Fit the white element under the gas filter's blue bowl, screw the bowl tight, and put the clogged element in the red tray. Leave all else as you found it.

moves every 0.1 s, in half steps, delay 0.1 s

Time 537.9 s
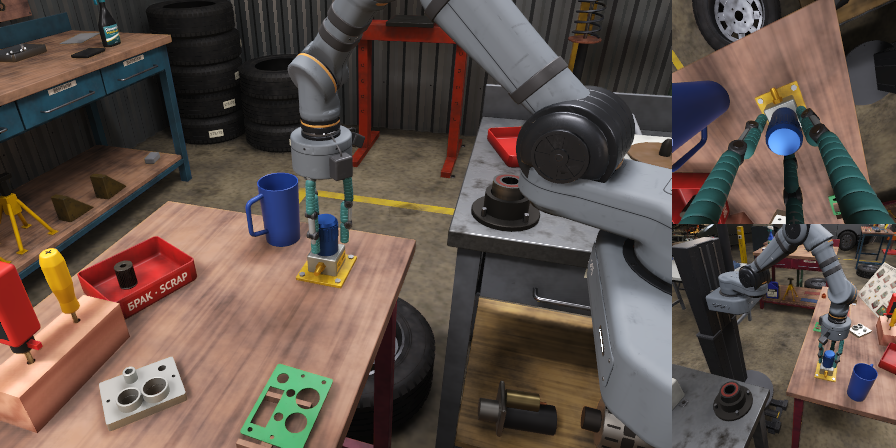C530 R495625450500600500597500523053e528508425

R500500500500442500500
R500500500500470500500
hold
hold
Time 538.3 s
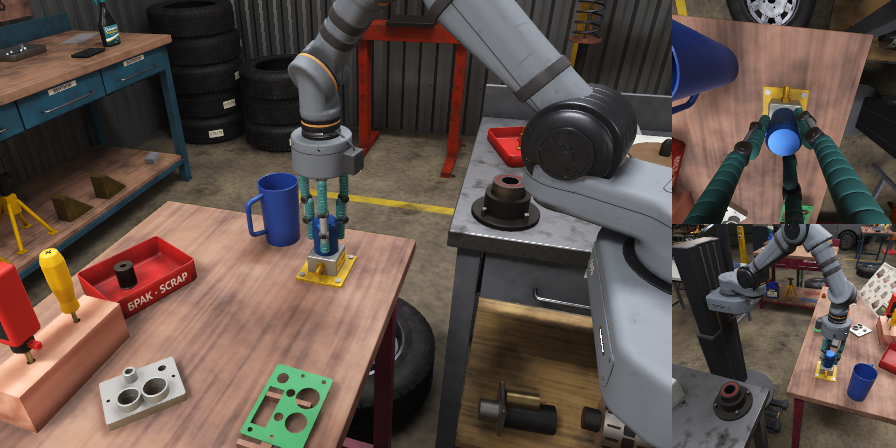C530 R495625450500600500587500549044e528508426

R498500500500500500492
hold
hold
R498500500500540500500
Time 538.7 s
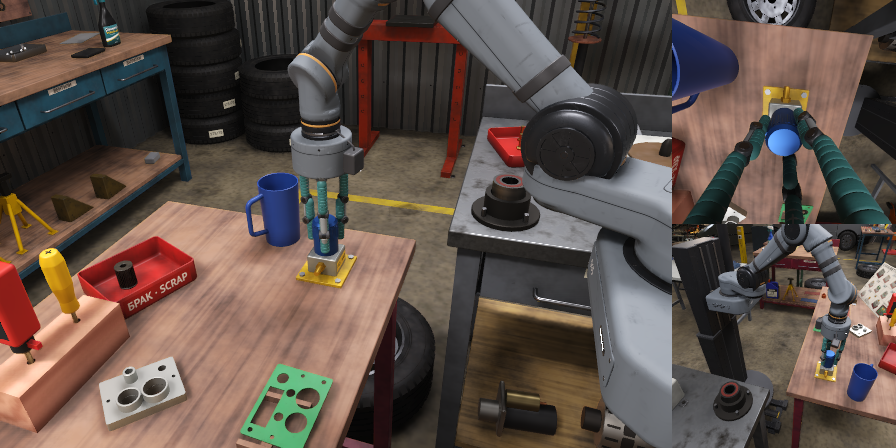C530 R495625450500600500587500549043e528508426

R498500500500582500500
R498500500500596500500
R498500500500596500500
R498500500500596500500
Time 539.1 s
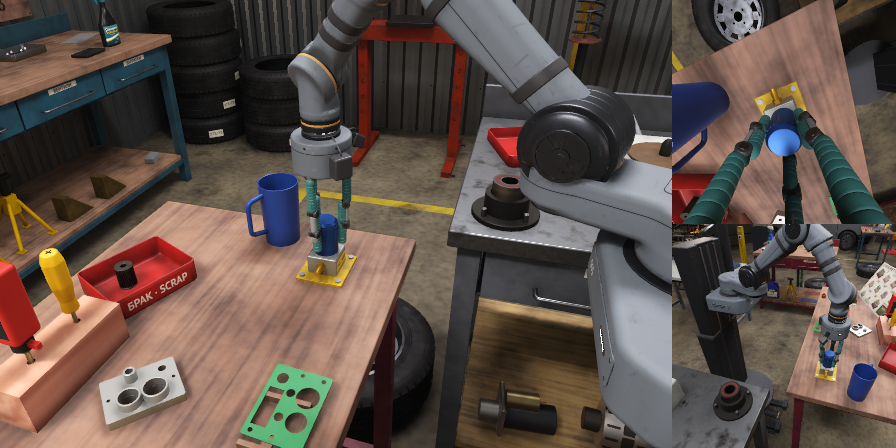C530 R495625450500600500599500485043e527508425

R498500500500596500500
R498500500500596500500
R498500500500596500500
R498500500500596500500
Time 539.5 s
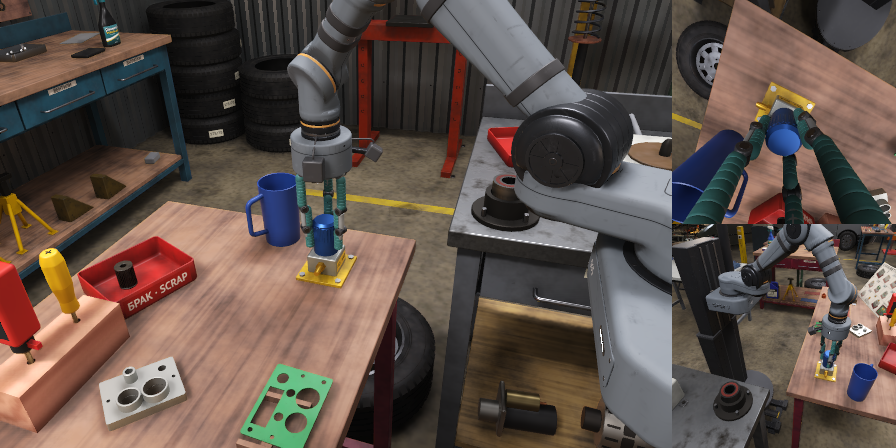C530 R495625450500600500571500429043e526508424

R498500500500598502500
R498500500500598502500
R498500500498596502500
R498500500500594502500
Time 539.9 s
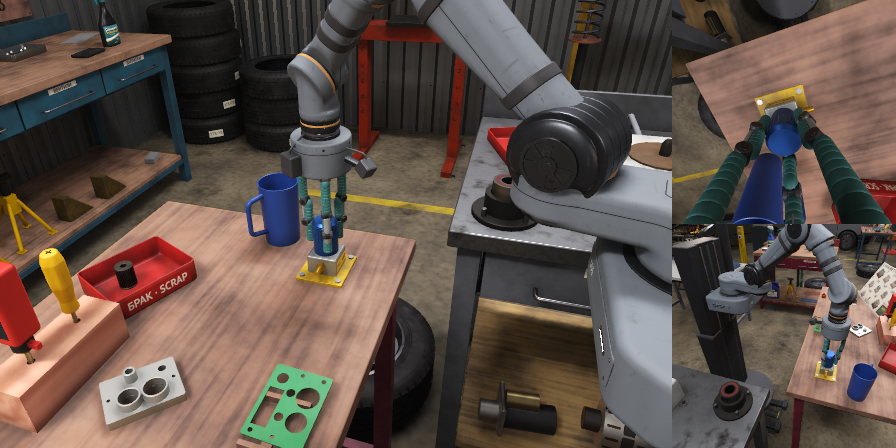C530 R495625450500600500495500400043e525509422

R498500500500594502500
R498500500500596502500
R498500500500596502500
R498500500500594502500
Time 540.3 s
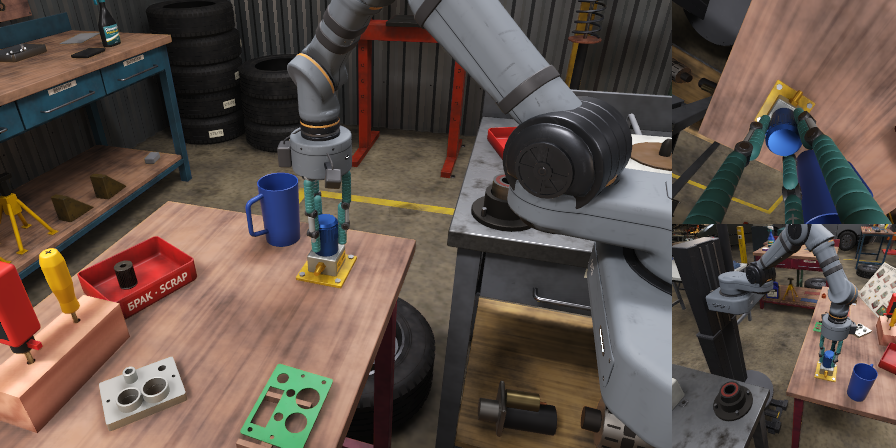C530 R495625450501600500430500429043e524509421

R498500500500594502500
R500500500500596502500
R500500500500590502500e500506486
R500500500500496500500
